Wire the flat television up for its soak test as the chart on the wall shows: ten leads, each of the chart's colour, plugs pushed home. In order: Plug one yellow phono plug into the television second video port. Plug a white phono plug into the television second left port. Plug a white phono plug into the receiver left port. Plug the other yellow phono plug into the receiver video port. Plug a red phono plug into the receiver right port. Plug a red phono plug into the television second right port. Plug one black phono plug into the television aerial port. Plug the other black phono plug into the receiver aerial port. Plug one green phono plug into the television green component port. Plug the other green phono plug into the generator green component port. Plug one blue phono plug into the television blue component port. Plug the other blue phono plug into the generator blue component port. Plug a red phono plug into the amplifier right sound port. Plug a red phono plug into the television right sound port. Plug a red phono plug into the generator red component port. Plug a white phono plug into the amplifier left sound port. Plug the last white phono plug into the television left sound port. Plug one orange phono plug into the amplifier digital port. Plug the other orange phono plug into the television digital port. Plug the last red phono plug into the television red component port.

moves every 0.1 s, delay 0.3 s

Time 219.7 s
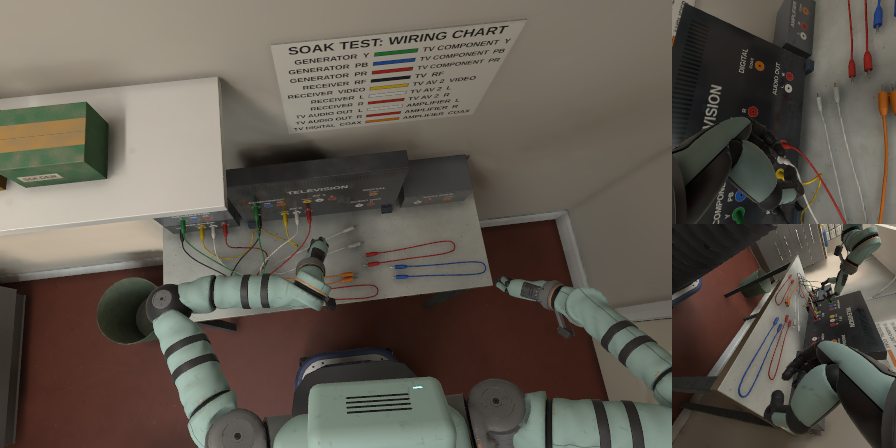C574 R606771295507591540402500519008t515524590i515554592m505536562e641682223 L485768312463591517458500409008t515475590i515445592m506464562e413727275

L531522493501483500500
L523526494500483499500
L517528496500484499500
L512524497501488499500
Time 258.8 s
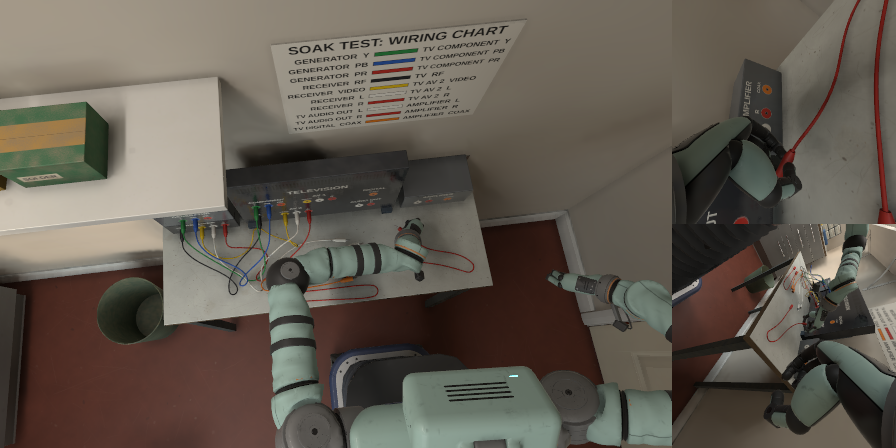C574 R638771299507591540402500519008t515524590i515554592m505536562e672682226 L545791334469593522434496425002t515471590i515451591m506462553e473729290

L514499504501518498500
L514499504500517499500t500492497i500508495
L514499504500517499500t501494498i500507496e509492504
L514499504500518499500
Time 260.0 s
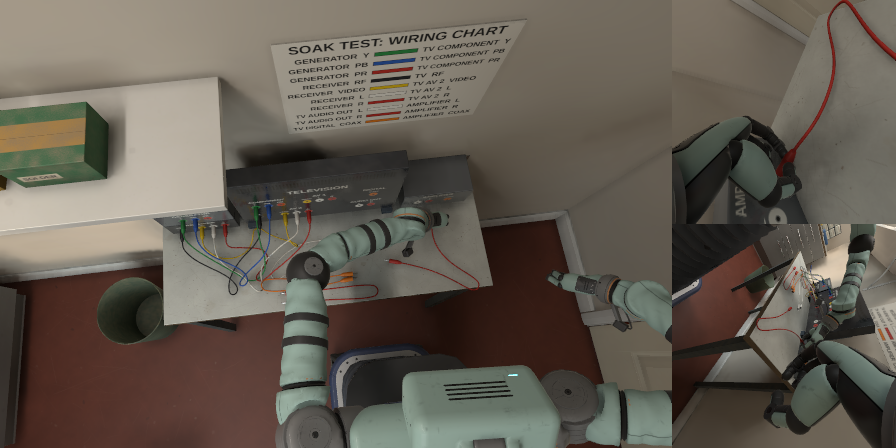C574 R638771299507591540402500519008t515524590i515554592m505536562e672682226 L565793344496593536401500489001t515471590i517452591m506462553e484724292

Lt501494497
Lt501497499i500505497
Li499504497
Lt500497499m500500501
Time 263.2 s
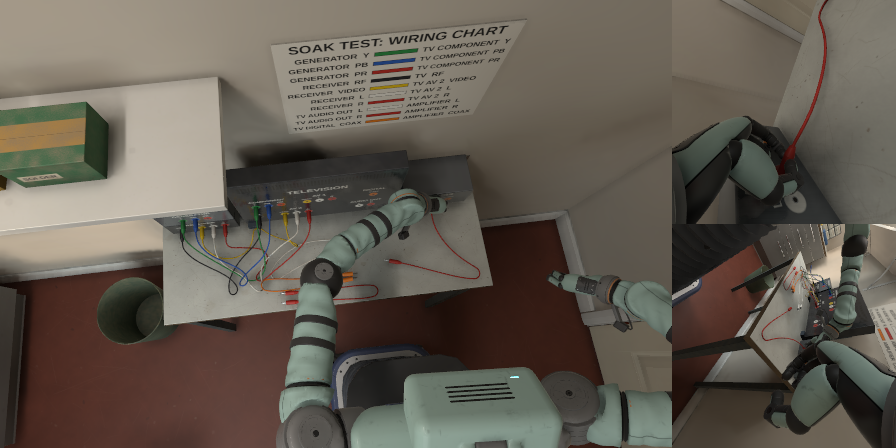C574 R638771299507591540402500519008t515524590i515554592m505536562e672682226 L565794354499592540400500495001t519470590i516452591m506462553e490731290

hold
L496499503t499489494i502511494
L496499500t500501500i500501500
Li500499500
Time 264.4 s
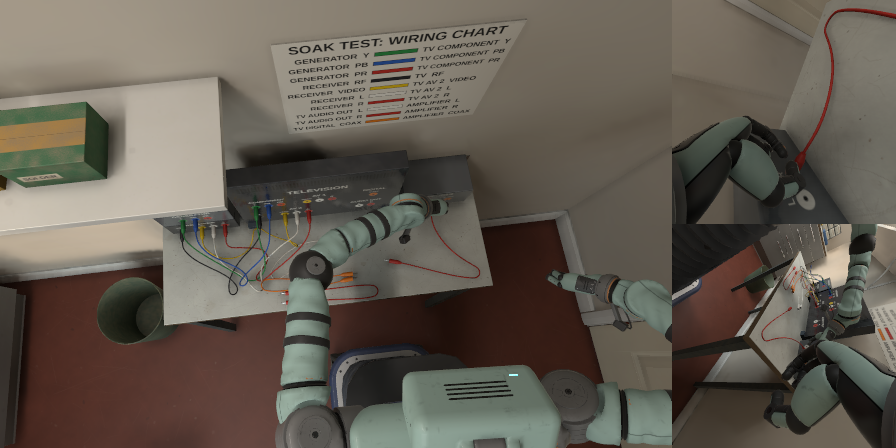C574 R638771299507591540402500519008t515524590i515554592m505536562e672682226 L563787349496591541400500491005t519473590i516448591m506462553e485723292

L489500484499482500500m500501504
L489500484500481500500m500501504
L489500484500481500500
L489501485500482500500
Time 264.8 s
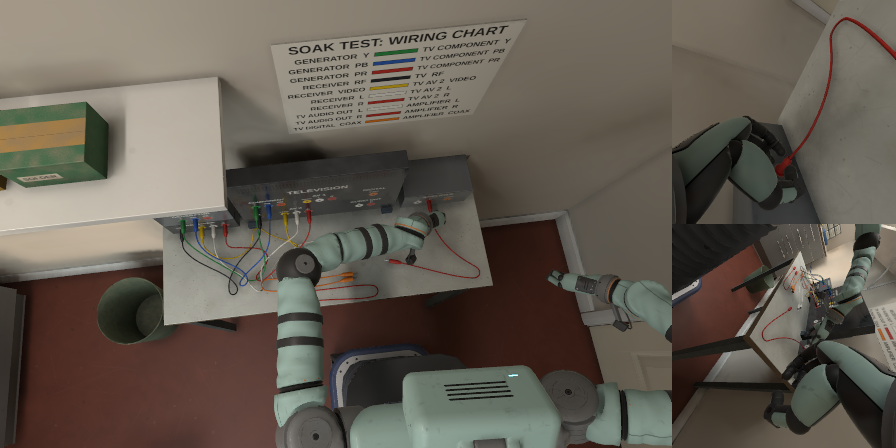C574 R638771299507591540402500519008t515524590i515554592m505536562e672682226 L559787341487591538405500467008t515475590i515446591m506463559e479718293

L490500485500482500500
L489501485500482500500
L489501485500482500500
L490500484500482500500
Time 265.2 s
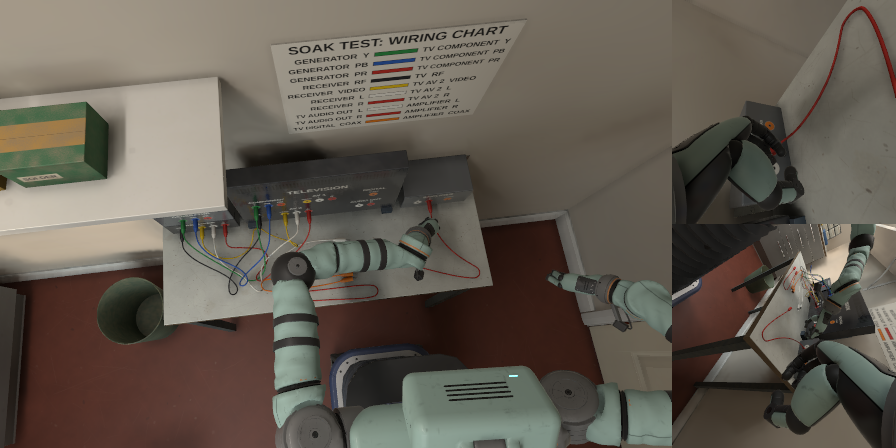C574 R638771299507591540402500519008t515524590i515554592m505536562e672682226 L554788334477591533419500442008t515476591i515446591m506464562e476723292

L490500485500481500500e507504500
L490501485499481501500
L490501485499482501500
L489501484500482500500
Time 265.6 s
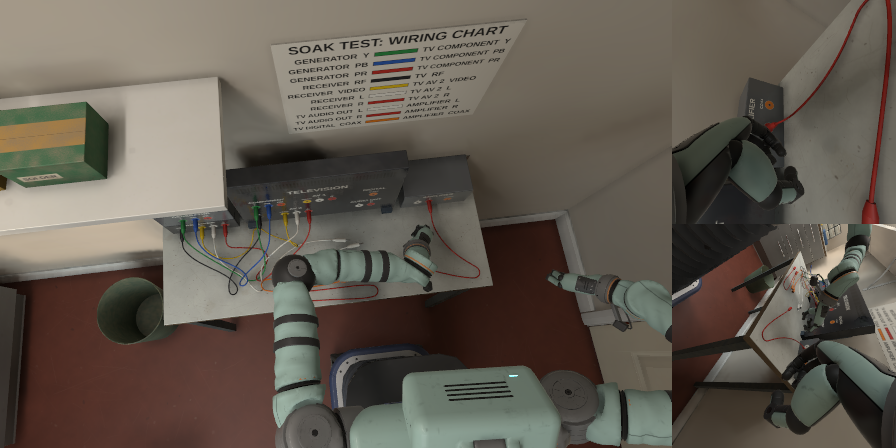C574 R638771299507591540402500519008t515524590i515554592m505536562e672682226 L549789327469592525441501419008t515476591i515446591m506464562e477726291

L488501484500482500500
L489501484500483501500
L490501485499484501500
L492500487499487501500
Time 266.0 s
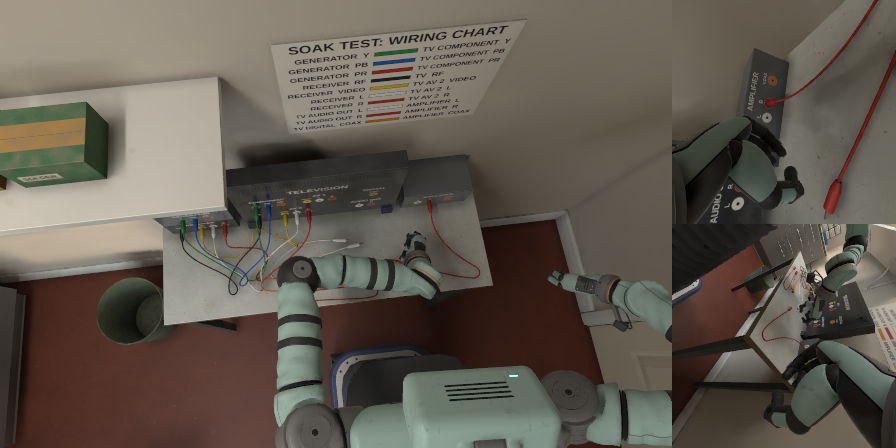C574 R638771299507591540402500519008t515524590i515554592m505536562e672682226 L544789321464592516462501408008t515476591i515446591m506464562e478729291

L494500490500490501500
L496499495
L498499498500498500500
hold
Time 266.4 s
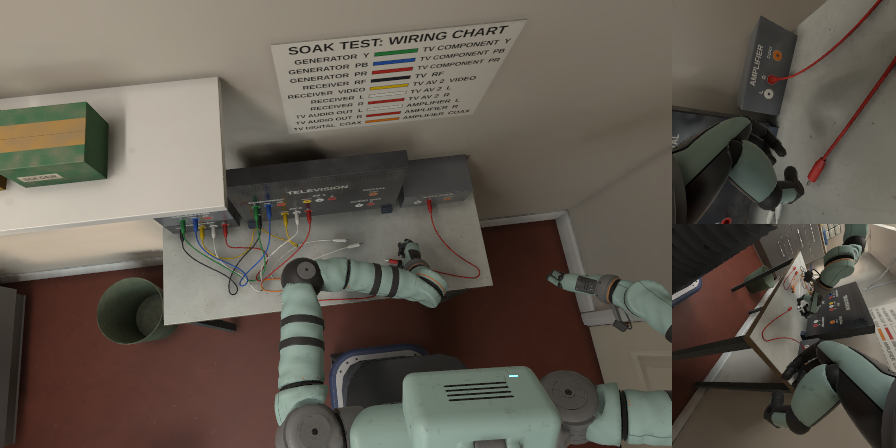C574 R638771299507591540402500519008t515524590i515554592m505536562e672682226 L541790315461592507483501401008t515476591i515446591m506464562e480731290

hold
L498507498499502500500
L497515498499504500500
L497518499500504501500
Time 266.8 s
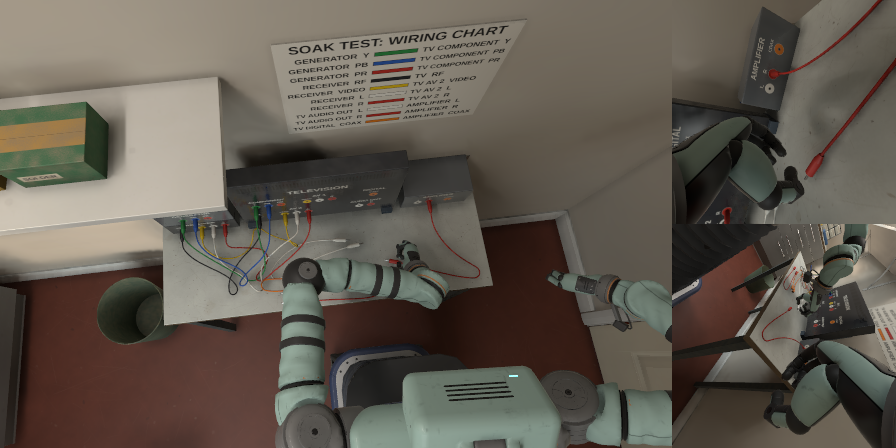C574 R638771299507591540402500519008t515524590i515554592m505536562e672682226 L540790314460592506486501401008t515476591i515446591m506464562e481731290

L498518499500503500500
L499517498
L500513499
L499506499
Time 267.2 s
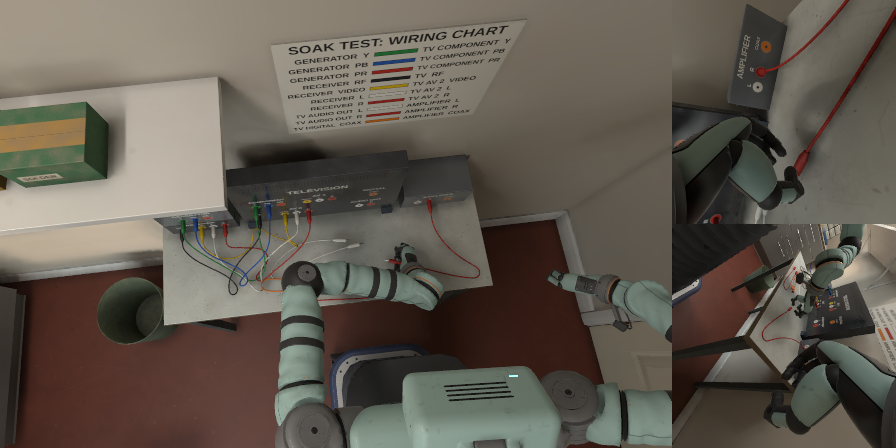C574 R638771299507591540402500519008t515524590i515554592m505536562e672682226 L539797314460591507482500402008t515476591i515446591m506464562e480734289

hold
L499501499t500496500i500504501
hold
hold
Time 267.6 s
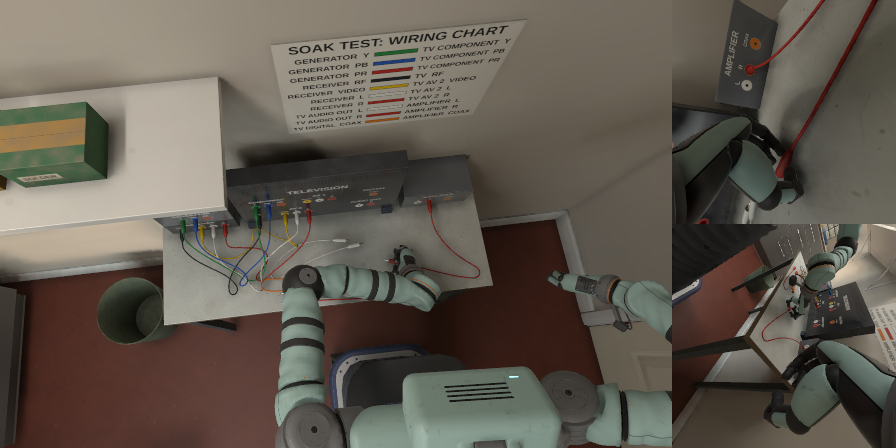C574 R638771299507591540402500519008t515524590i515554592m505536562e672682226 L539802314460592507481500402008t514475590i515446591m506464562e480738288

Li501504500
Lt500498500i500504500
Lt500501500
Lt501500499i500502500
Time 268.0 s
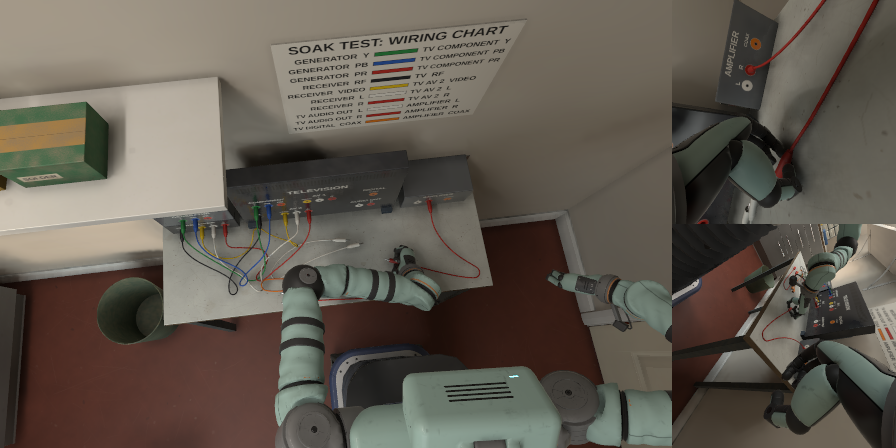C574 R638771299507591540402500519008t515524590i515554592m505536562e672682226 L539802315461592508481500402003t514472590i515448591m506464562e480738288

Lt501497498i501504498m500500498
Lt501493497i501507497m500500497
hold
L499495498m500500497e502495502
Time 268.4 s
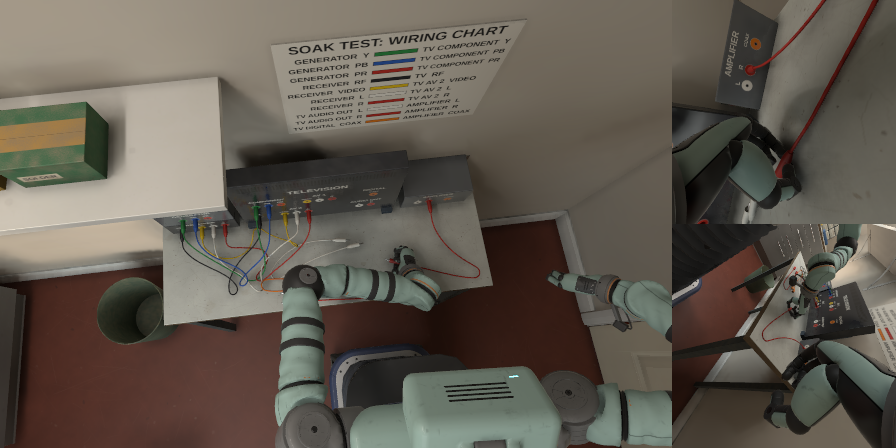C574 R638771299507591540402500519008t515524590i515554592m505536562e672682226 L539802314461592508481500402003t514472590i515450591m506464562e480738288

L499488498i501507498m500500497
L499482499i501506498
L499480500t501497499i501504499m500500497
L499484499t501498499i501503499
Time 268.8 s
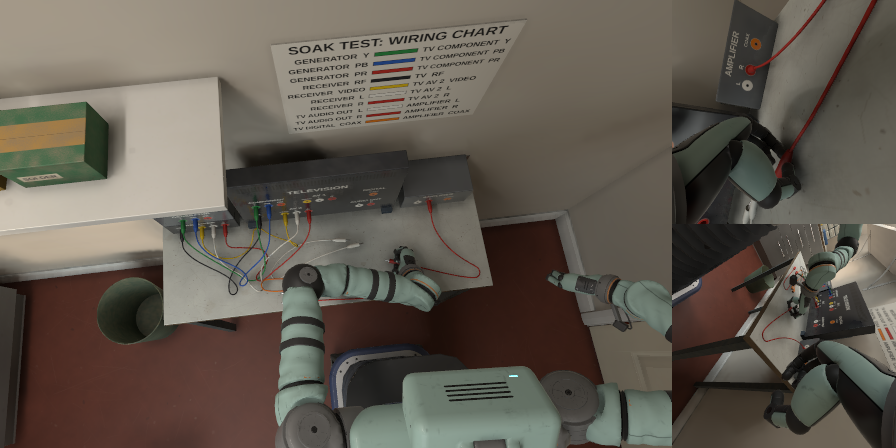C574 R638771299507591540402500519008t515524590i515554592m505536562e672682226 L539801314460592507481500402001t514471590i515451591m506464559e481737288

L499492499m500500498
Lm500499498
Lt500496499
hold
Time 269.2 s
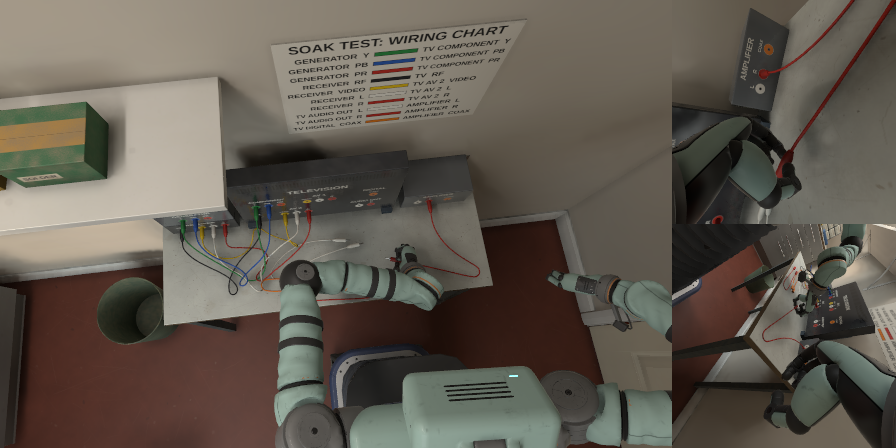C574 R638771299507591540402500519008t515524590i515554592m505536562e672682226 L539794314461592507481500402002t515471590i516451591m506463555e479733289

L498497500500502501500
L496494503500506500500
L494492507500510499500
L491490510500514500500
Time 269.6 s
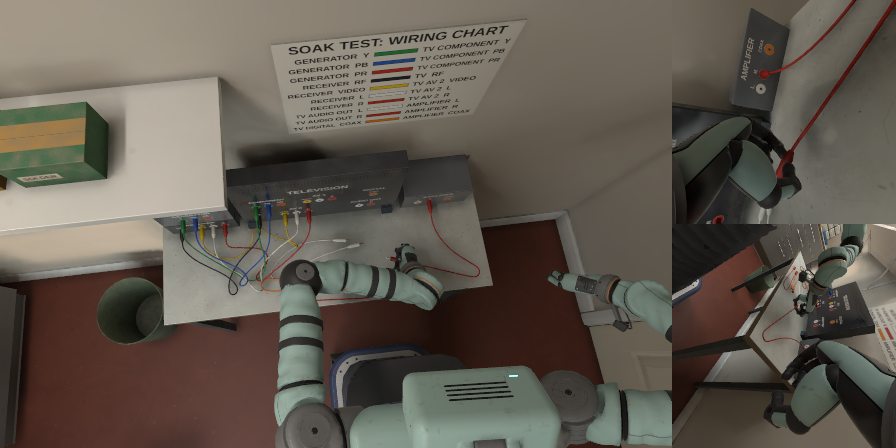C574 R638771299507591540402500519008t515524590i515554592m505536562e672682226 L539794314460591507480499402002t515471590i516451591m506462554e479733290

L490490510500517500500
L490491510500518499500i500504498
L491493509499518499500t501495498i501505498
L492495508499517499500i501506497
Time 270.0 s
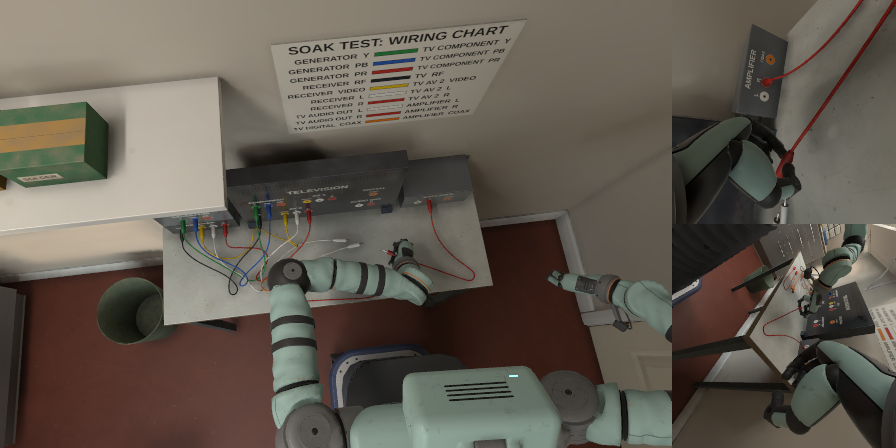C574 R638771299507591540402500519008t515524590i515554592m505536562e672682226 L536791318462591514463499407002t515471590i516451591m506462554e473730290

L493496507500517499500t501493497i501507497m500500499e481489496
L493497506500518499500i501507496
L493497506500518499500t501492496i501508496
L494497506499518500500
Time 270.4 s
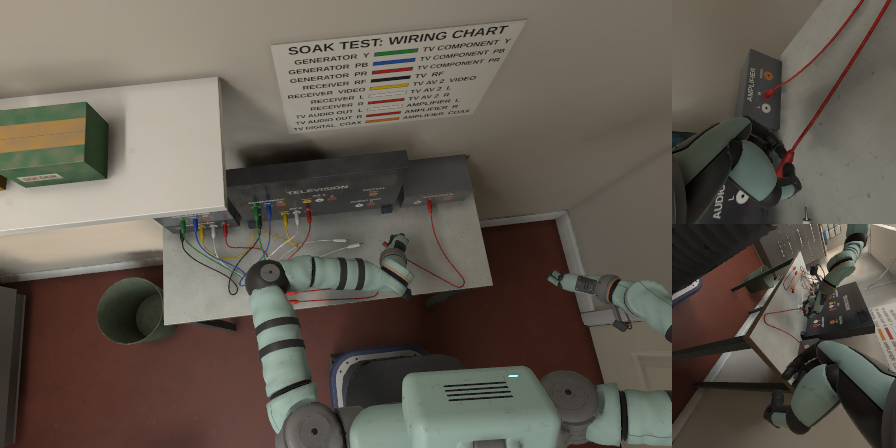C574 R638771299507591540402500519008t515524590i515554592m505536562e672682226 L533789323468592523439499420002t515471590i516451591m506462554e463725288

L494496506499518500500t501491496
L494495506500518499500
L493495506500518499500
L492494507499518499500t501492497
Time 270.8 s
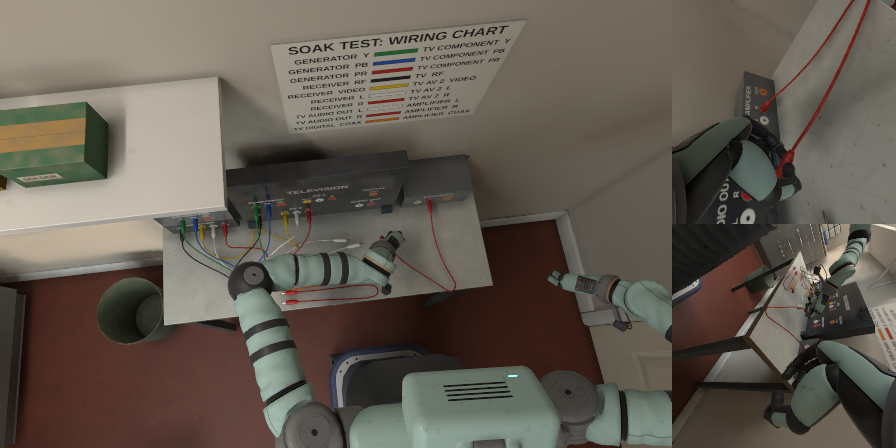C574 R638771299507591540402500519008t515524590i515554592m505536562e672682226 L531788326476592530420498440001t515471590i516452591m506462553e455721286

L491494509499518499500t501492496
L490493511499518499500e503468502
L490493511499516500500
L491495512499512500500e518467506
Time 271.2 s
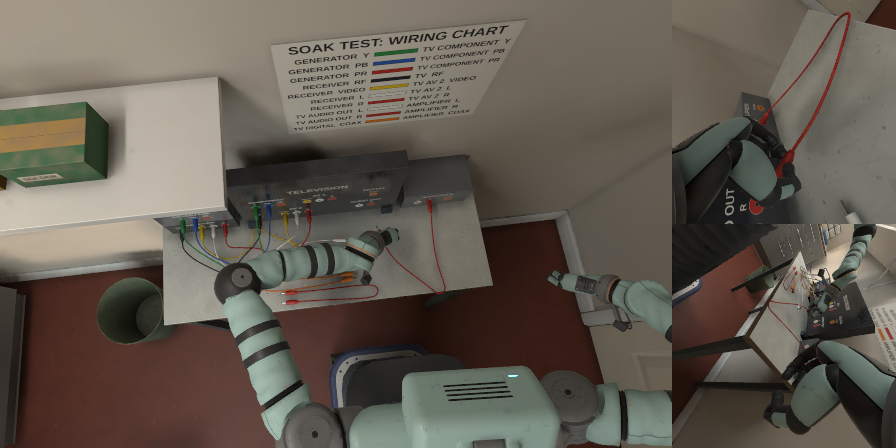C574 R638771299507591540402500519008t515524590i515554592m505536562e672682226 L528786330486592535406499465001t515471590i516452592m506462553e450715284

L492497513499510499500e519476506
L494499516501506499500t501494497i501507496e509497504
L497501518t500496499i500504498e497519501
L497502511e495520500
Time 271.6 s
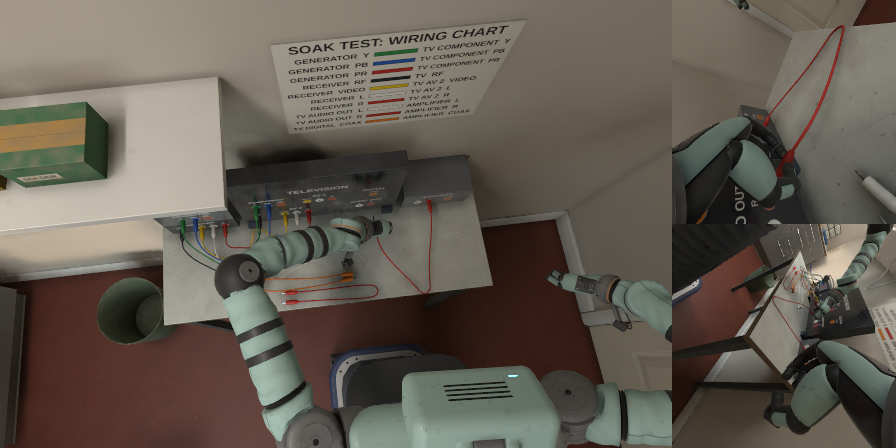C574 R638771299507591540402500519008t515524590i515554592m505536562e672682226 L525785336494593536401499487001t515471590i516452592m506462553e454701286

Lt501495498i501505497
Lt501496498i501504498
hold
Lm500500501
